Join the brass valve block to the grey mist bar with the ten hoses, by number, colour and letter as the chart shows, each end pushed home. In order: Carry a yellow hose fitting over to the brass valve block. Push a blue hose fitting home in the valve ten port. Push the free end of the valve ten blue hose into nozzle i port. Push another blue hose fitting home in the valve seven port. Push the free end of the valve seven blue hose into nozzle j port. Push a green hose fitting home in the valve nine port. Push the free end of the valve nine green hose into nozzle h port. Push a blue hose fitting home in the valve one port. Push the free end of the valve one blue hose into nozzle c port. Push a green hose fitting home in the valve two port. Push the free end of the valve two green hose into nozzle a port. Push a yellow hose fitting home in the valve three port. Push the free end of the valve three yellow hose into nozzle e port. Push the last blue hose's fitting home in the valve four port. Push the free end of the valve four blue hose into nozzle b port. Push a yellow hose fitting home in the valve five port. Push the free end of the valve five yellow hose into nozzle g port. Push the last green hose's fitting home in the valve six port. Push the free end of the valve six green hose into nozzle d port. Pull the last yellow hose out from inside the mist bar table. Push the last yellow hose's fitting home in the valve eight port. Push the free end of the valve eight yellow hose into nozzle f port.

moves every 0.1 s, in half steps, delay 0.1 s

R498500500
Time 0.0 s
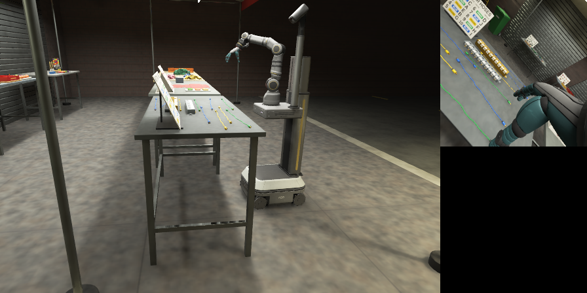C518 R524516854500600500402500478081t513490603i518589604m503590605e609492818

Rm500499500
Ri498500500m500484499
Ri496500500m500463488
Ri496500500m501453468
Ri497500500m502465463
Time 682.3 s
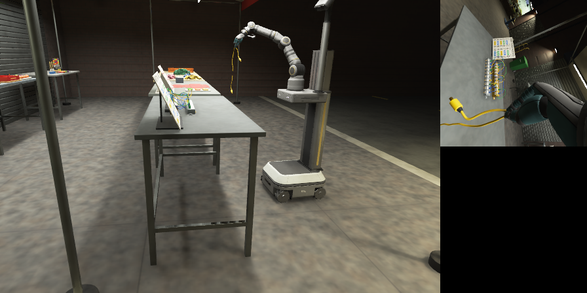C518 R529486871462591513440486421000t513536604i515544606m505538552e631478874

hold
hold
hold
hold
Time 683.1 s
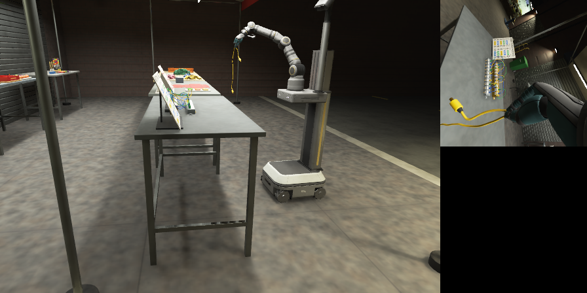C518 R529486871462591513440486421000t513536604i515544606m505538552e631478874

hold
hold
hold
hold
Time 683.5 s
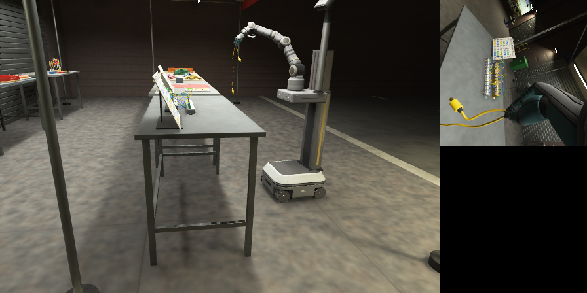C518 R529486871462591513440486421000t513536604i515544606m505538552e631478874

hold
hold
B502500500
B510498499
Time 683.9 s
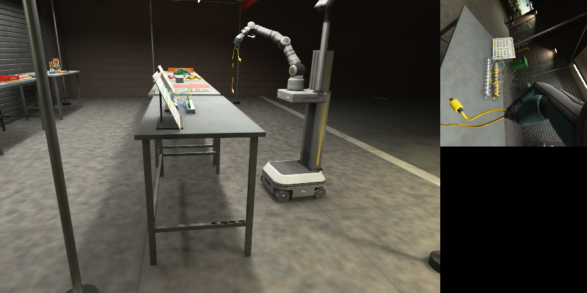C518 R529486871462591513440486421000t513536604i515544606m505538552e631478874

B522496497
B536494494
B548493492
B557491491
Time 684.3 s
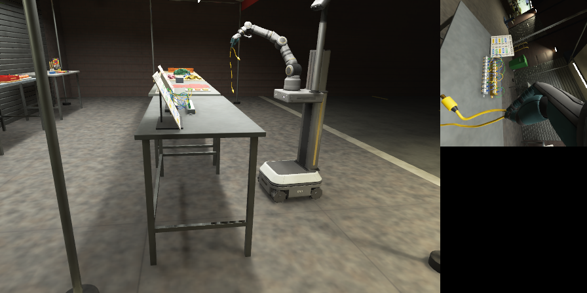C518 R519486872462591514439486422000t513536604i515543606m505538552e623478874

B563490490
B566489490
B567489490
B563489490
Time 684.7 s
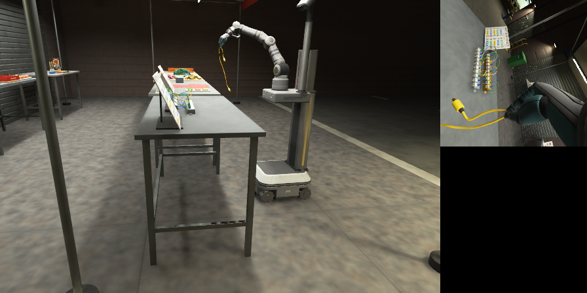C518 R494486874462591515437486424000t513536604i515543606m505538552e599478874

B557491491
B547492492
B535494494
B522496496
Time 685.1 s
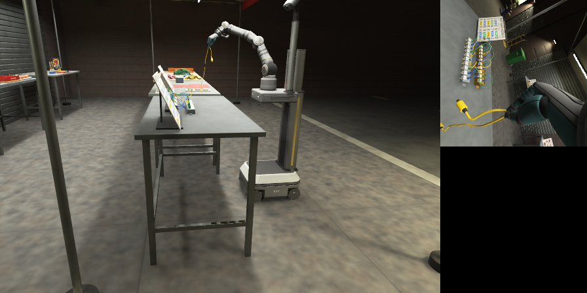C518 R472487877463591516435486425000t513536604i515543606m505538552e576478874

hold
hold
hold
hold
